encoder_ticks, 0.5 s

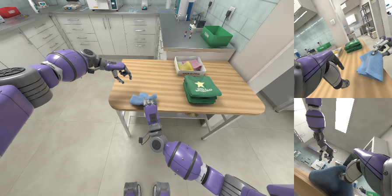R joints 30 20 -55 95 68 48 -57, 485 12 867, 92 23 -30, 29 8 95, 1, tips 15 36 123, 16 60 125, 6 45 63, -10 43 56. L joints 101 30 -90 42 -32 65 101, 621 126 908, -7 -37 -93, -31 89 -33, 23, tips 15 -21 124, 16 -73 126, 6 -44 74, -10 -40 66. Torso joints 434. Base. Head 0 52. Camera 160 0 1310, 62 0 -78, 0 -100 0
2391,2274,1427,3124,2827,2591,1396,1,15,36,123,16,60,125,6,45,63,-10,43,56,3195,2392,1020,2523,1681,2784,3193,23,15,-21,124,16,-73,126,6,-44,74,-10,-40,66,434,0,0,2048,2047,2636

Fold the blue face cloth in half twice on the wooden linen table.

2365,2259,1506,3229,2966,2464,1231,0,16,49,119,19,44,119,6,44,64,-10,42,56,3224,2471,975,2665,1672,2688,3396,20,15,-22,124,16,-72,126,5,-44,74,-9,-41,66,434,0,0,2048,2047,2636
